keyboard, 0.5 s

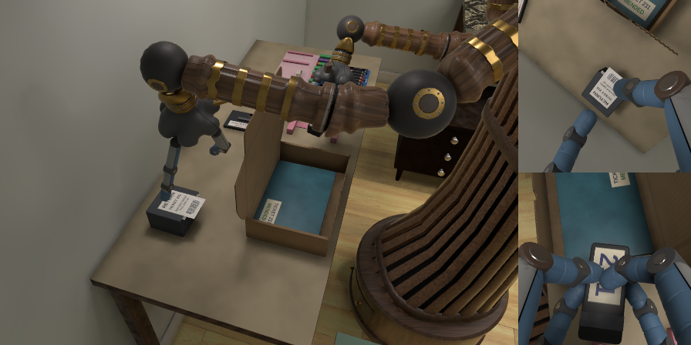R 181 799 1022, -30 77 -57, -37 45 81, 29, tips 0 -17 168, 8 -2 162, 12 31 175, -29 -10 174. L -136 624 714, 9 93 37, 87 11 -48, 34, tips 0 27 179, 146 0 158, 0 -27 178, -146 0 157. Base. Camera 1776, -1 71 71, 100 1 0

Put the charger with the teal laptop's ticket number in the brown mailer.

R> a33 f31 s108 e3 x15 L> a1 s1
